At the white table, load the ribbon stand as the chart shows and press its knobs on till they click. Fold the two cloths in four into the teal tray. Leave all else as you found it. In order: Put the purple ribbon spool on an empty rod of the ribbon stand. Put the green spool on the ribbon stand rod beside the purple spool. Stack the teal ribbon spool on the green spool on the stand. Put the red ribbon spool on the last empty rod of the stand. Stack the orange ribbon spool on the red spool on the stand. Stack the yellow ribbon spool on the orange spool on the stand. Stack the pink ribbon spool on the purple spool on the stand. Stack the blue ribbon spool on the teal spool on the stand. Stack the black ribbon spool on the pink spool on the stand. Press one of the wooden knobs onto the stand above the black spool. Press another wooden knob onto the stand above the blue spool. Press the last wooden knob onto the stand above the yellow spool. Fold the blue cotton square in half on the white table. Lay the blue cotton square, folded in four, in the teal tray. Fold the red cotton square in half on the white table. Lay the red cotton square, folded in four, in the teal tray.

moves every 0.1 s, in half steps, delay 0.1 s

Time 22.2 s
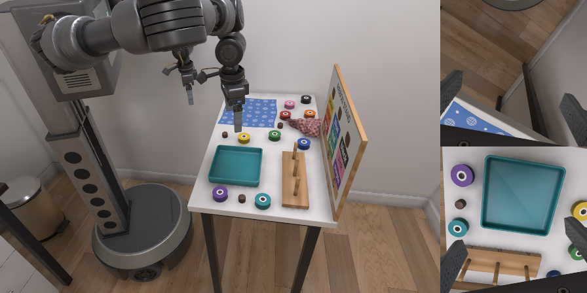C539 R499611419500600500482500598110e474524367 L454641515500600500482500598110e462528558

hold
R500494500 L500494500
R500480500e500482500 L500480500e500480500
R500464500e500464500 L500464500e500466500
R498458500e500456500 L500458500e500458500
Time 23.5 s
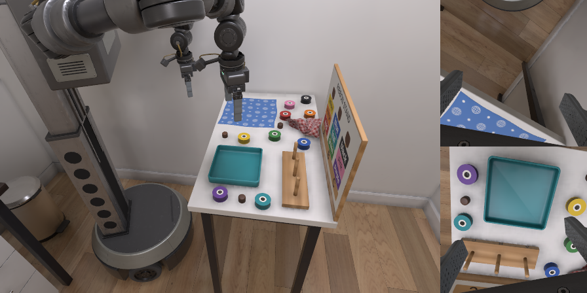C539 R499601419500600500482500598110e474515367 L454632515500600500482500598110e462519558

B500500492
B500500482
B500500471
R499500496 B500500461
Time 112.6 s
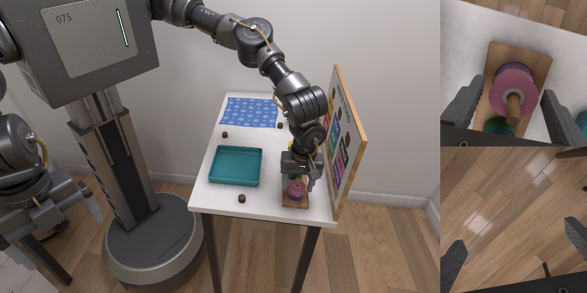C539 R420601315500600500569500573110e363515304 L545653385500600500401500516064e515558432

L500450500
L500436502498498500500
L499426510498494502500
L498428520496488501500
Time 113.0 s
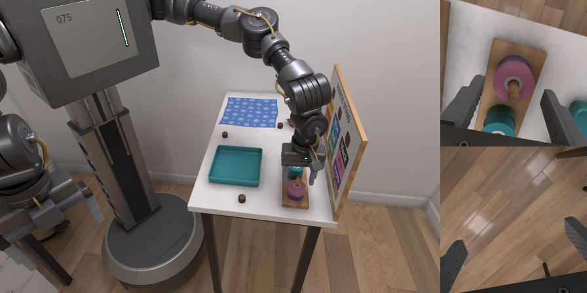C539 R420601315500600500569500573110e363515304 L545644385501600500401501515064e520551436

L496454536494478501500
L494482548492468501500
L493500554490464501500
L493502554490464499500
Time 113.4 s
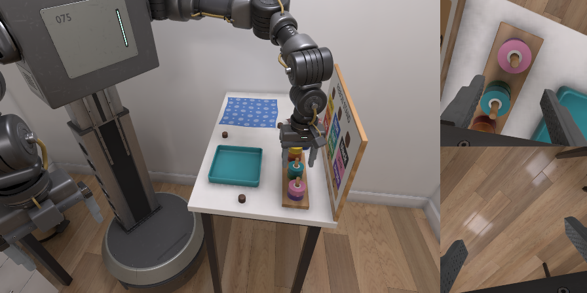C539 R420601315500600500569500573110e363515304 L544634391501600495400501501064e529545450

L493502554490466499500
L493502554490466501500
L498502552490466499500
L503500553490464497500
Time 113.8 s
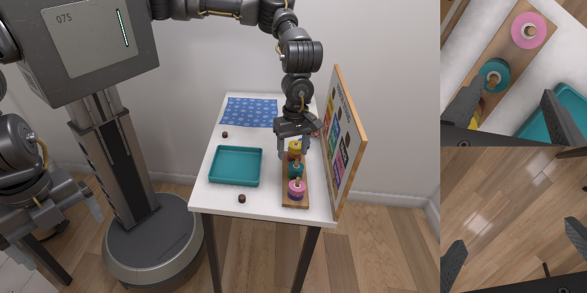C539 R420601315500600500569500573110e363515304 L543634403504599488403501475064e535547468

L508500551491464495500
L511502554493464495500
L514502552493466493500
L514502552491466493500
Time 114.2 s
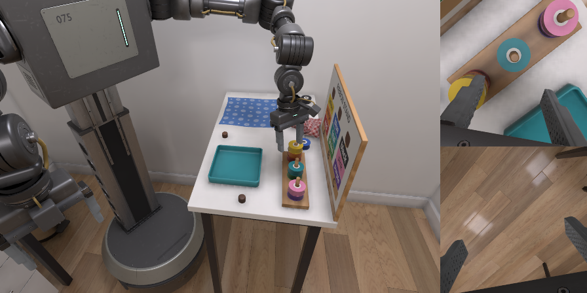C539 R420601315500600500569500573110e363515304 L544634414511598484413501450064e537549483

L513502554491466493500
L513500554493466493500
L514500552493466493500
L513502554493464493500
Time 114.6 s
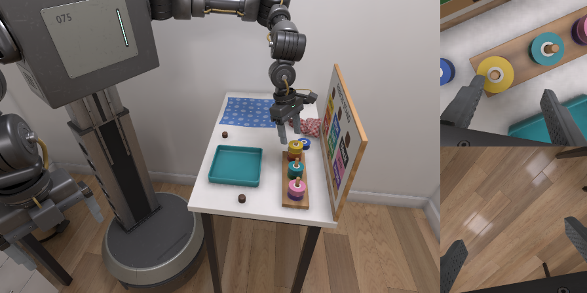C539 R420601315500600500569500573110e363515304 L547635425521596481428502430064e537550495

L514502552491466493500
L515502554491466493500
L524510553493464493500
L538520551495464493500
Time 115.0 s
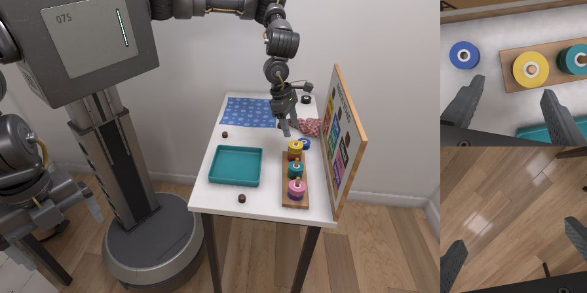C539 R420601315500600500569500573110e363515304 L550635436530594482448500414064e536551506

L553532547497466494500
L561540546499466494500e497508512
L562556534499472494500e496520498
L558568521499482496500e495532489
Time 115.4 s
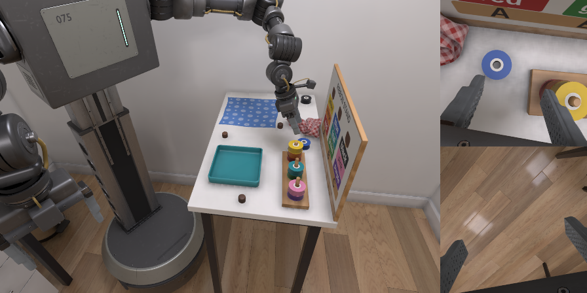C539 R420601315500600500569500573110e363515304 L560641447538592488472499404064e535553511

L537572511500492498500e496536485
L516568504
L502556498
L498540498
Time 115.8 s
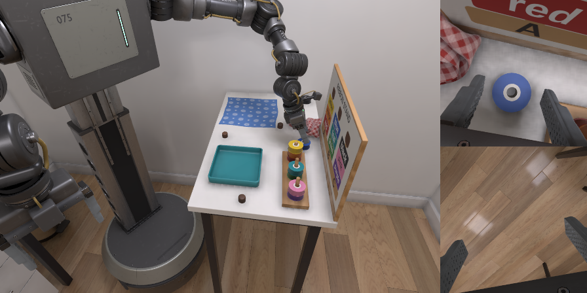C539 R420601315500600500569500573110e363515304 L569656450541591492481500402064e534560509

L498528500
L498520500
L500514500
L500510500
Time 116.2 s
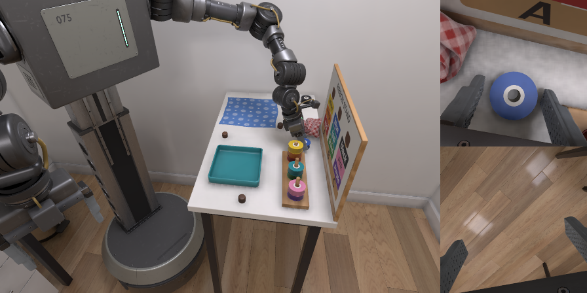C539 R420601315500600500569500573110e363515304 L569663449541591492480500402064e533564507

hold
hold
hold
L500500500500498500494
L500500500
